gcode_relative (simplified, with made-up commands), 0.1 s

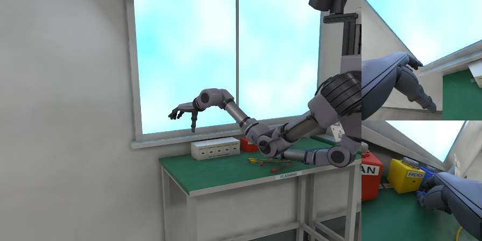R 586 -369 -2, 34 -36 -87, 14 -89 43, 19, tips 25 59 115, 24 88 126, 5 97 125, -11 33 67, -26 31 62. L 749 172 234, 40 0 -91, -91 0 -40, 96, tips 15 12 123, 26 -105 124, 5 -106 125, -16 -106 122, -40 -102 103. Base. Camera -297 1179 555, 71 -67 -21, -69 -72 -4

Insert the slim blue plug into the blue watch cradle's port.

T1 G91 G1 X0.0 Y0.0 Z0.0 A0.0 B0.0 C0.0 S22.9
T1 M100 (index) -0.5 -3.6 0.0
